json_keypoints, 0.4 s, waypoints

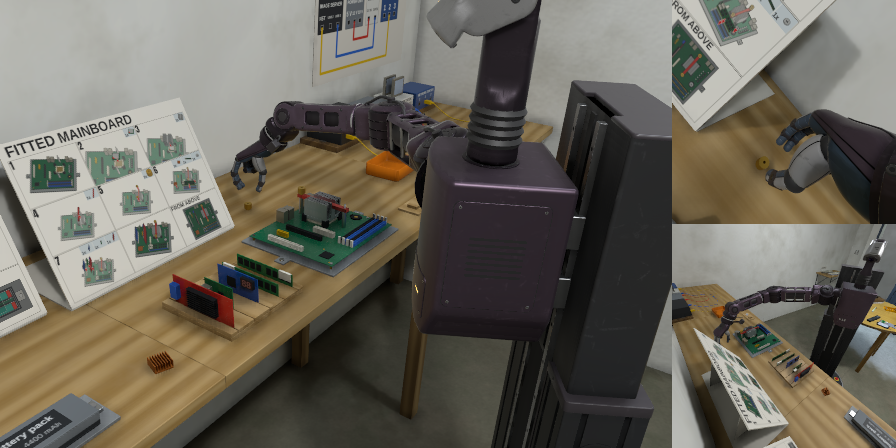R 457 -629 61, 0 1 -100, 96 -30 -1, 32, tips 12 17 104, 20 62 105, 5 62 105, -8 33 55, -18 33 50. Base. Camera 214 764 651, 3 -90 -43, -100 -5 5
{"arm": {"points": [457.5, -630.8, 180.7, 432.0, -621.7, 60.9, 481.9, -637.2, 60.5], "thumb": [12.4, 17.0, 104.0], "index": [20.2, 61.7, 104.8], "middle": [5.4, 61.9, 105.1], "ring": [-8.1, 33.5, 55.4], "little": [-17.9, 32.9, 50.1]}, "base": [0.0, 0.0, 0.000]}

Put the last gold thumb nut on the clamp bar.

{"arm": {"points": [462.8, -633.1, 168.7, 437.3, -625.4, 48.8, 487.6, -639.9, 48.6], "thumb": [12.5, 16.7, 104.0], "index": [20.2, 61.8, 104.8], "ring": [-8.2, 33.4, 55.5], "little": [-17.4, 33.0, 49.3]}, "base": [0.1, 0.0, 0.000]}
